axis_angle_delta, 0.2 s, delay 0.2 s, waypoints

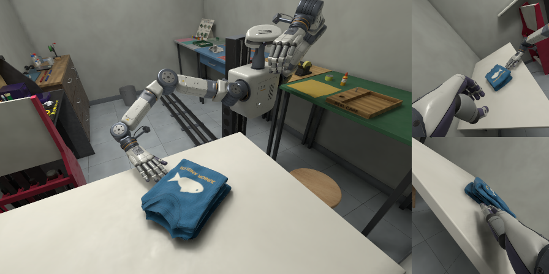R 186 -764 775, 36 1 -93, 92 18 36, 30, tips 55 104 75, 27 144 96, 4 153 102, -18 145 97, -39 121 88. L 370 -306 1143, 5 -25 -97, -13 96 -25, 22, tips 15 -28 124, 21 -66 125, 4 -65 125, -13 -67 121, -28 -68 109. Base. Camera 777 -917 1362, -66 48 -58, 61 79 -5

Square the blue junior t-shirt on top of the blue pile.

right position: 0.7 0.2 0.0; rotation: 0.39 0.22 -0.89 0.1; gripper: 3.0; thumb: 0.0 0.0 0.0; index: 0.1 0.0 -0.1; middle: -0.1 -0.1 0.1; ring: 0.0 0.0 0.0; little: -0.1 0.2 -0.3
left position: 0.0 -0.1 0.0; rotation: -0.14 -0.99 0.00 0.5; gripper: 2.3; thumb: 0.0 0.1 0.0; index: 0.0 -0.1 0.0; middle: 0.0 0.0 0.0; ring: 0.0 0.0 0.0; little: 0.0 0.1 0.0
base: 0.0 0.0 0.0
